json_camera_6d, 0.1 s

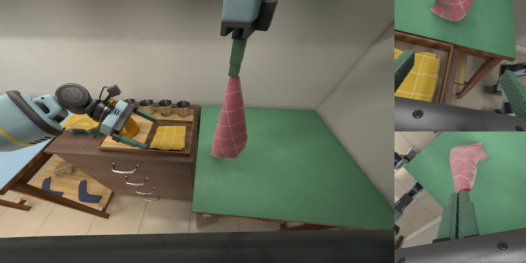R 85 -141 300, 2 66 75, 46 -67 58, 1. L -168 0 450, 81 42 40, -7 75 -66, 110. Base. Camera 512, 0 -66 -75
{"right": {"position": [0.085, -0.141, 0.300], "rotation": [-0.887, -0.337, 0.316, 0.462, -0.669, 0.583], "gripper": 0.001}, "left": {"position": [-0.168, 0.000, 0.450], "rotation": [0.576, -0.512, -0.637, -0.068, 0.747, -0.662], "gripper": 0.110}, "base": [0.000, 0.000, 0.000]}

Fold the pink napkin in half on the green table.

{"right": {"position": [0.051, -0.145, 0.283], "rotation": [-0.961, -0.202, 0.188, 0.276, -0.722, 0.634], "gripper": 0.000}, "left": {"position": [-0.168, 0.000, 0.450], "rotation": [0.576, -0.513, -0.637, -0.067, 0.746, -0.662], "gripper": 0.110}, "base": [0.000, 0.000, 0.000]}
